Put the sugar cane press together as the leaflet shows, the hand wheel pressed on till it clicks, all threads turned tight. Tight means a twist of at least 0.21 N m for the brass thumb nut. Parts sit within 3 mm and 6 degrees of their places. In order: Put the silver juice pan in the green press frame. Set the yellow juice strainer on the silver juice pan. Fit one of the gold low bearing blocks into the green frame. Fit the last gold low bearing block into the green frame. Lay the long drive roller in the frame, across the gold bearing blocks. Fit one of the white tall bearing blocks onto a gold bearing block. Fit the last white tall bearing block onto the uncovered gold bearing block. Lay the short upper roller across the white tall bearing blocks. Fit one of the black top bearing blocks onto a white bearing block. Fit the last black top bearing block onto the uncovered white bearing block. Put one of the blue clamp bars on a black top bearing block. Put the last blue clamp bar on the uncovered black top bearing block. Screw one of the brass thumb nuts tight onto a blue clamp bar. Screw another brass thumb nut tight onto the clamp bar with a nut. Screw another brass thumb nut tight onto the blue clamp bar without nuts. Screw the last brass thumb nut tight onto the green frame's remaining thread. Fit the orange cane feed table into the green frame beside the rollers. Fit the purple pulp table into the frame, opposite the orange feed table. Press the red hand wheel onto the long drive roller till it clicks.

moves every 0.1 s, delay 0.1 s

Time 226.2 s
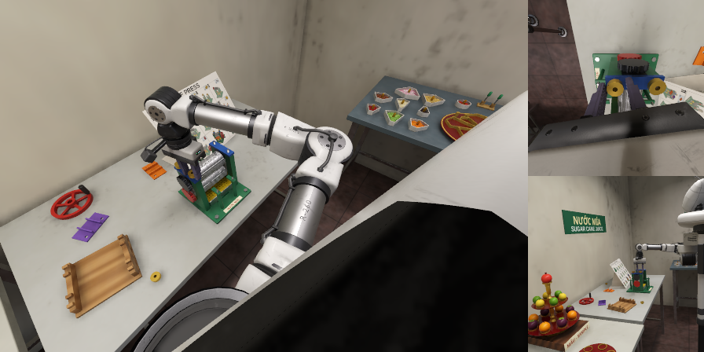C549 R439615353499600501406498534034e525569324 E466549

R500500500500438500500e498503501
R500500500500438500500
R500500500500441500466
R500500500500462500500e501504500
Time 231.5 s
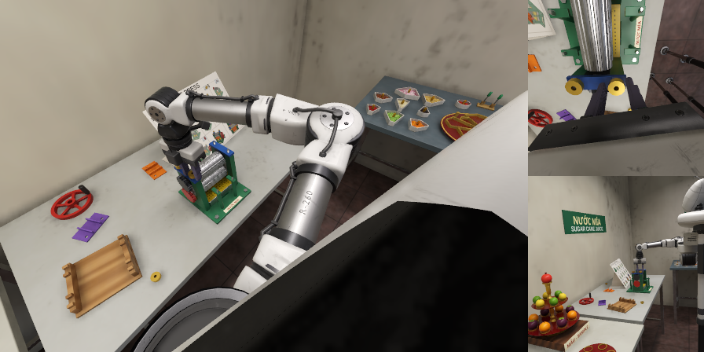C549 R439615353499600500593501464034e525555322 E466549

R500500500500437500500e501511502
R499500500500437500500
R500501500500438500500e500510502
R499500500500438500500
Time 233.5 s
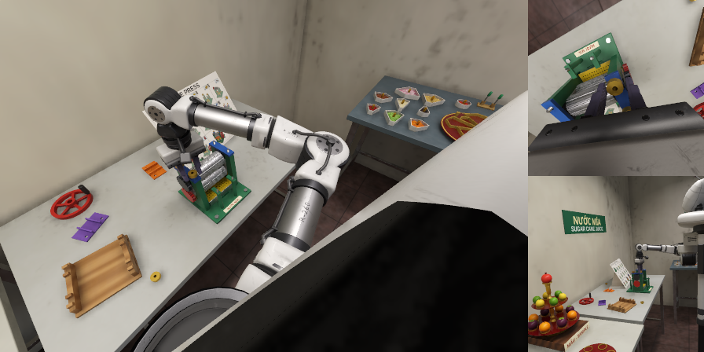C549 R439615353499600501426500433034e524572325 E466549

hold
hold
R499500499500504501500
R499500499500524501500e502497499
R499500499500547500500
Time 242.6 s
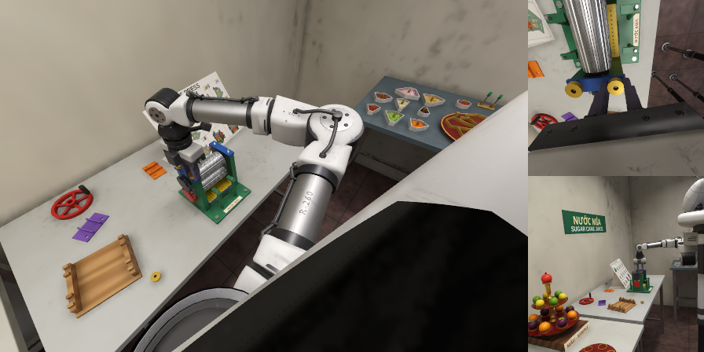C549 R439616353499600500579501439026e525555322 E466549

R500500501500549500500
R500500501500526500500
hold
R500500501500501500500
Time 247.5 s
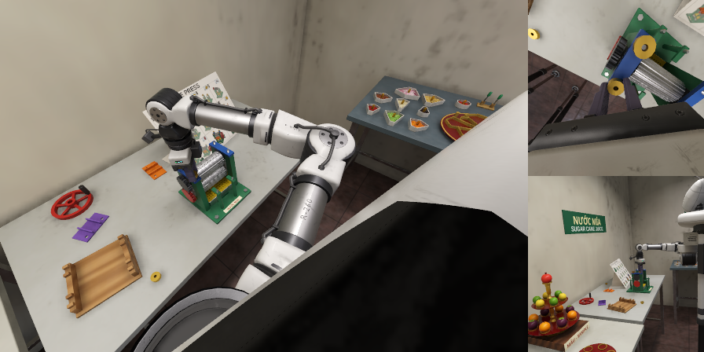C549 R439616353499600500501500600026e525566324 E466549

R498500500500559500500e499490499
R498500500500559500500
R498500500500559500500e498489499
R498500501500559500500
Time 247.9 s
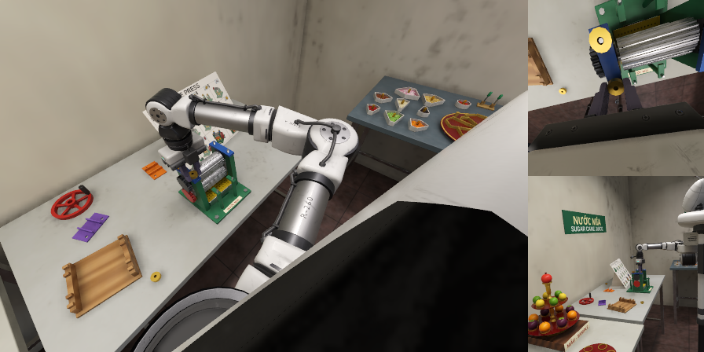C549 R439616353499600501574500567026e525563323 E466549

R498500501500559500500e497488499
R498500501500560500500
R499500501500560500500e498486498
R499500501500559500500
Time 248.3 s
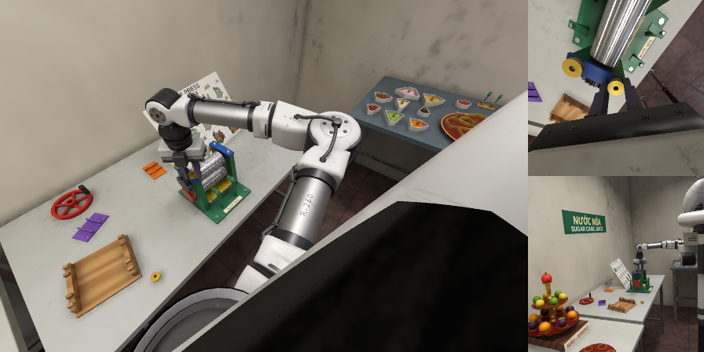C549 R439616353499600501600501492026e525559322 E466549

R499500501500555500500e498487498
R499500501500547500500
R499500501500538500500
R499500501500530500500
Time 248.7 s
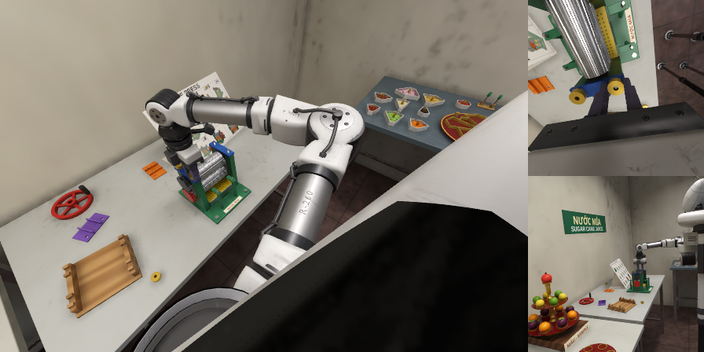C549 R439616353499600501568501427026e525554322 E466549

R499500501500524500500e499492498
R499500501500519500500
R499500501500513500500
hold
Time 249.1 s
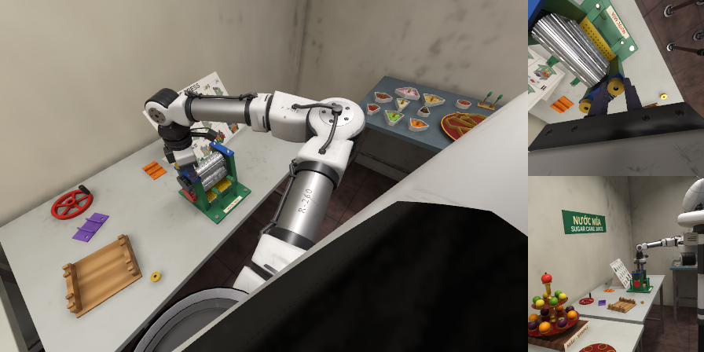C549 R439616353499600501541501409027e524552321 E466549

hold
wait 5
R500500501500502500510
hold
hold
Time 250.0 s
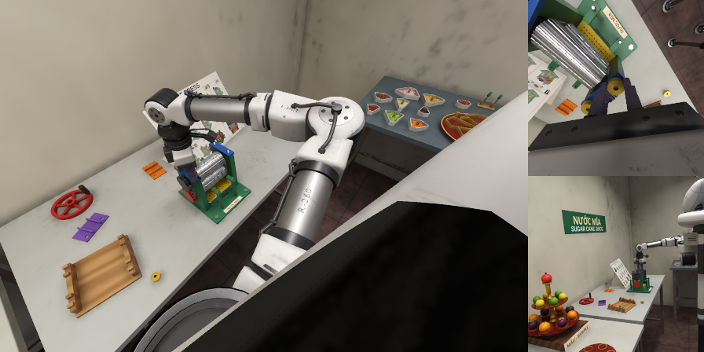C549 R439616353499600500537501407027e524552321 E466549

hold
hold
hold
hold
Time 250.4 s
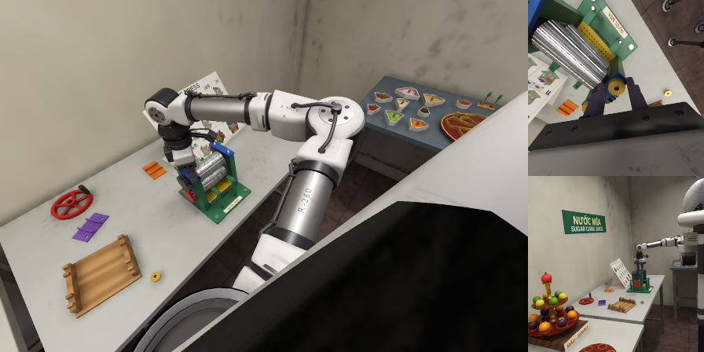C549 R439616353499600501536501407037e524552321 E466549

hold
R499490500
R497481502500497500500
R487482511500485501500
R477490519500472501500
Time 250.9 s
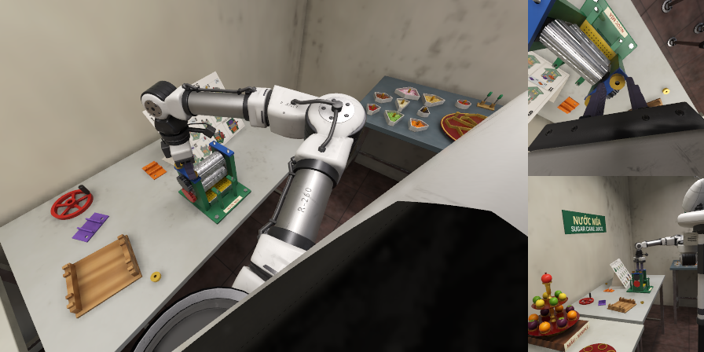C549 R438611354499600501539501408037e523550321 E466549

R472497523500467500500e470508515
R473501521500469500500e470506513
R481506515500478500500
R490512509501488500500
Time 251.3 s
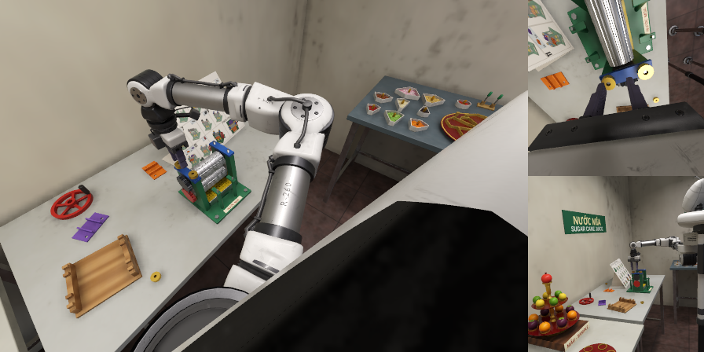C549 R427610363498600500574501432037e513553326 E466549

R496514504501495500500
R499512501
R500507500
R500503500500500500463
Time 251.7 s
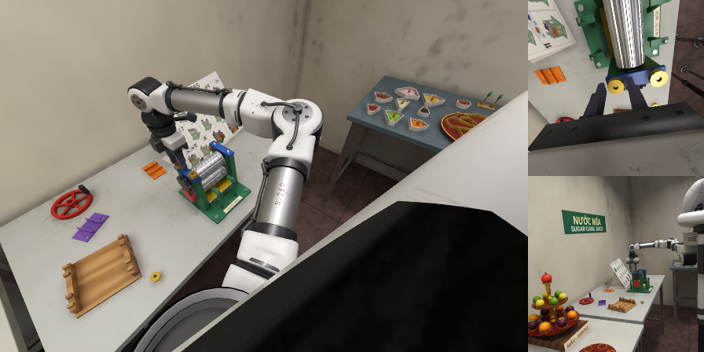C549 R426615364499600501578501438037e510556328 E466549

hold
hold
hold
hold
hold
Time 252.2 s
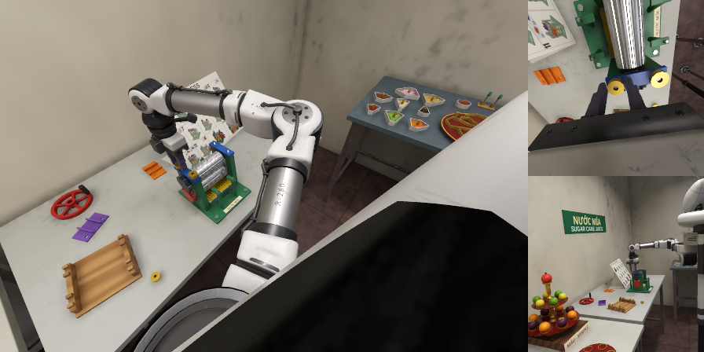C549 R426615364499600501578502438027e510557328 E466549

hold
hold
R501500499500506500500
R501500499500512500500
R501500500500516500500
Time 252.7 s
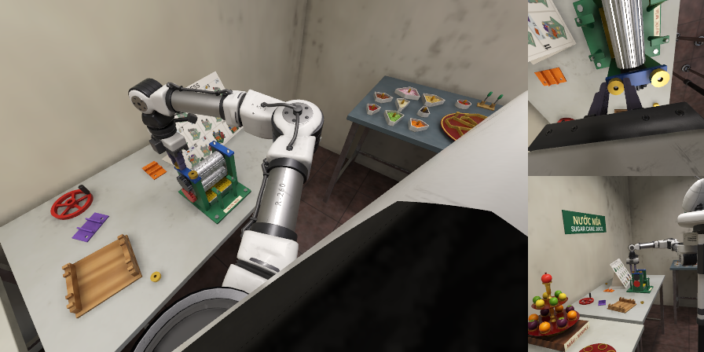C549 R426615364498600501576502435026e510557328 E466549

R501500500500516500500
R501500500500514500500
R501500500499511500500
R501500500499507500500e500496499
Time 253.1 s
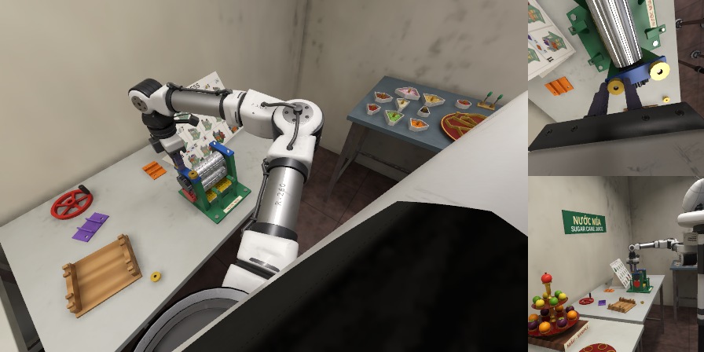C549 R426615364498600501563502423027e510556328 E466549

hold
hold
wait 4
R501500500500501500510
R501500500500501500509
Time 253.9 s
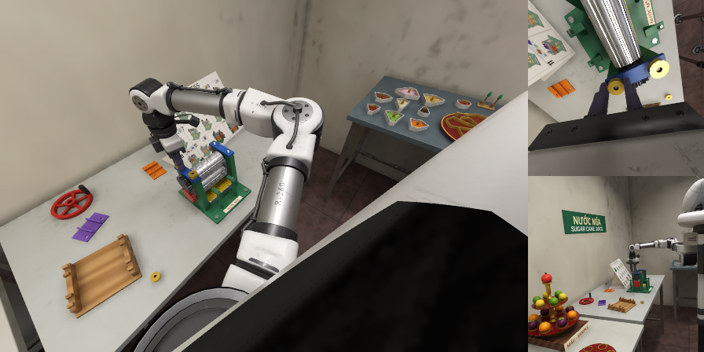C549 R426615364498600500561501420027e510555328 E466549

hold
hold
hold
hold
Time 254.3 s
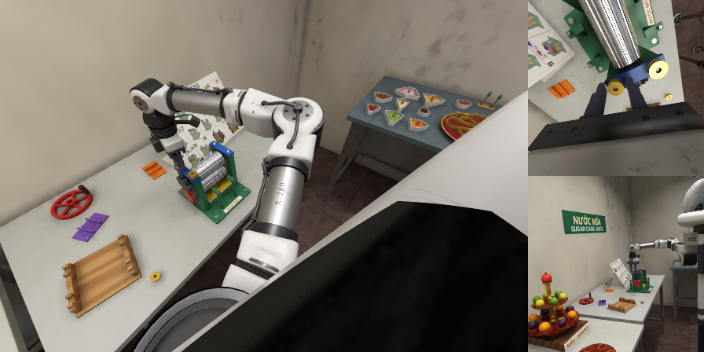C549 R426615364498600500560501420036e510555328 E466549

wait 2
R499487498
R498477493500497500507
R495481474501485500500
R491497454500471499500e505497498
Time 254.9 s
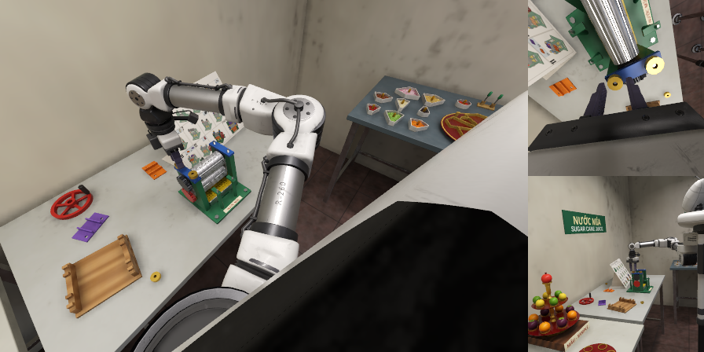C549 R426611363498600500561501421036e510553327 E466549

R489514443500459499500e504504500
R488526442500452499500e501512503
R489533443500447500500e497519505
R489534445499445500500e492522507
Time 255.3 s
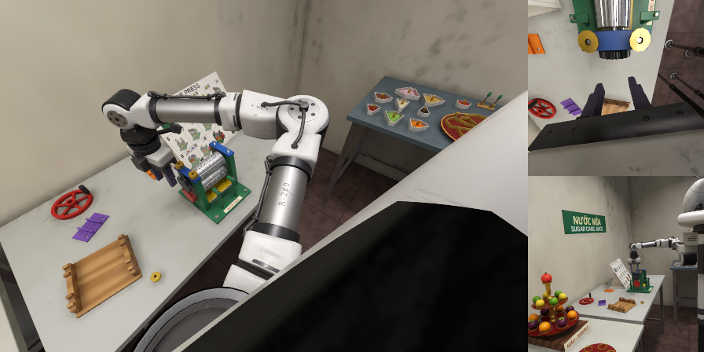C549 R421615343499600501592501461043e511555327 E466549

R489534446499445499500e488522508
R489534446499446499500e482520508
R489535445500447499500e479520509
R490535445499450500500e475520508
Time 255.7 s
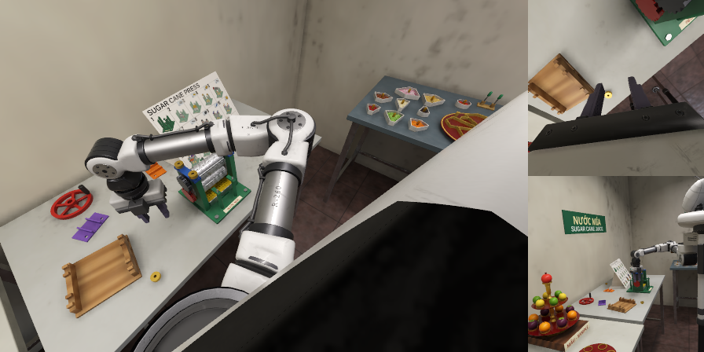C549 R417628320500600501593500537043e507563330 E466549

R490532448499458500500
R492529454499467499500
R493521465500478500500
R496515477500487500500
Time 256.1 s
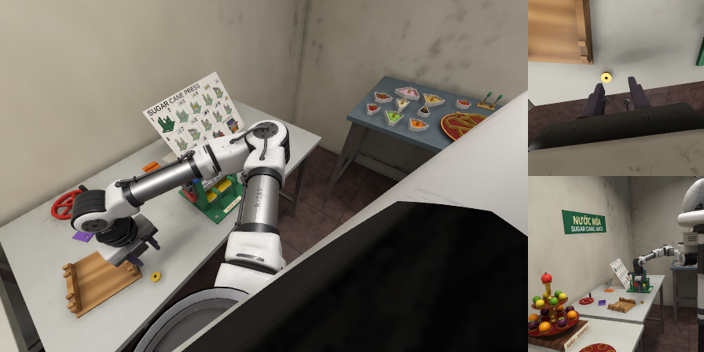C549 R413642299500600500555499583043e495571334 E466549

R498507489
hold
hold
hold
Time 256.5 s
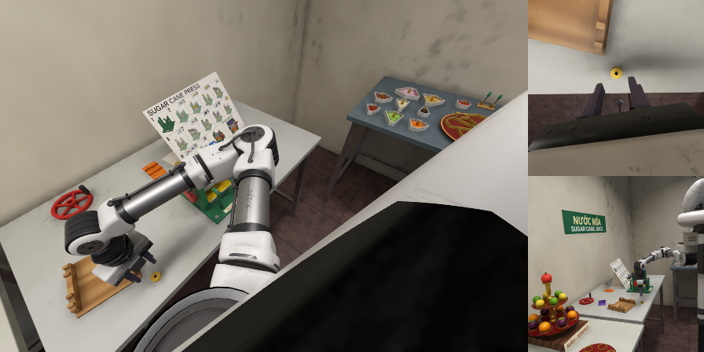C549 R411646293500600501545499589043e490573334 E466549

R500500500
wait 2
R501506500500494500500
R501513500499490500500
R501525500499490500500e499509501
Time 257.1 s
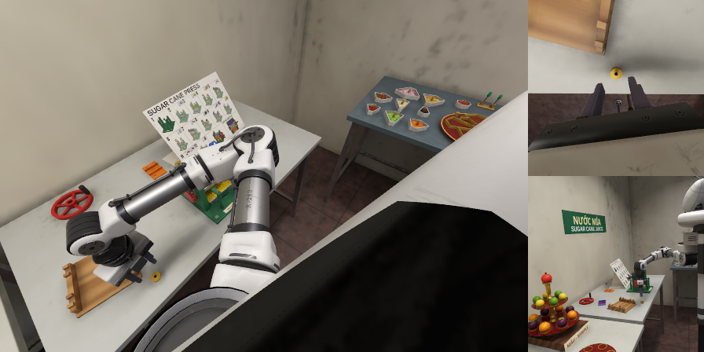C549 R412648293500600501541499591043e491574334 E466549

R501532500500493500500
R501531500500496500500
R500524499
R500518499
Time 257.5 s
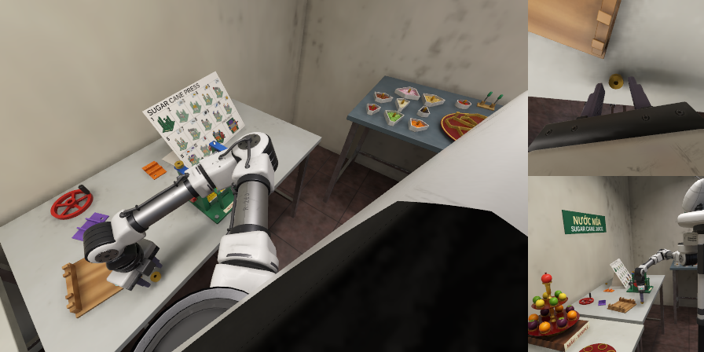C549 R412659293500600500532500595043e490579334 E466549

R500513500
R501508500
hold
R500500500
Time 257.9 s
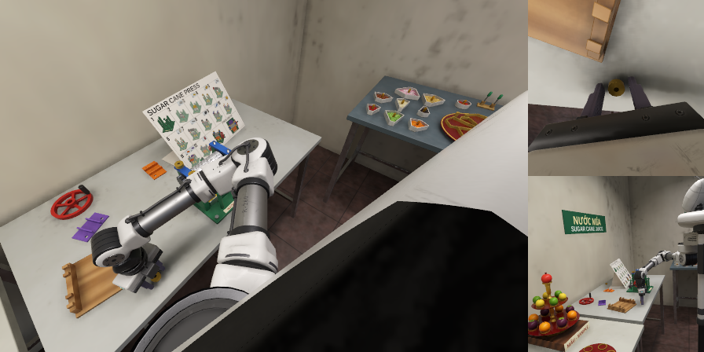C549 R412664293500600500533500595043e489582334 E466549

R500499500500500500460
R500500500500500500460
R500500500500500500460
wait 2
R500500500500500500470
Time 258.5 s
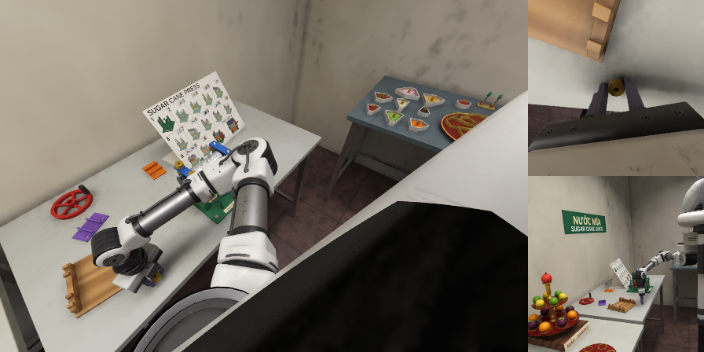C549 R412663293500600500533500595027e489582334 E466549

hold
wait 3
R501488502500499500500
R503475505500498500500
R509461517500493500500
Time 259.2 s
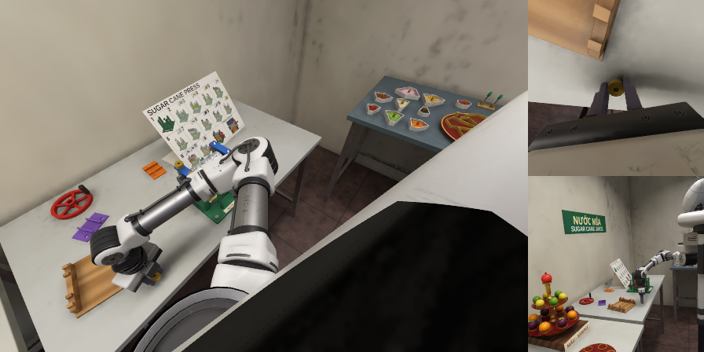C549 R412661294500600500532500595026e490582334 E466549

R515455528500486500500e532466496
R520453537500480500500e542464493
R522454540499476500500e541468489
R523455542499472500500
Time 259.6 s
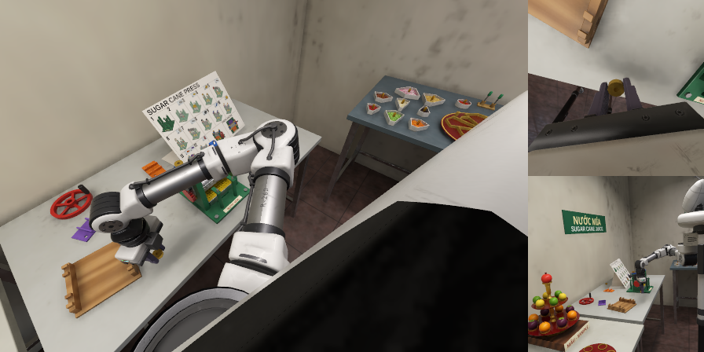C549 R419642305500600500511500599026e502570332 E466549

R523456542500469500500
R523456542500467500500
R523456542500465500500
R524457543500462500500
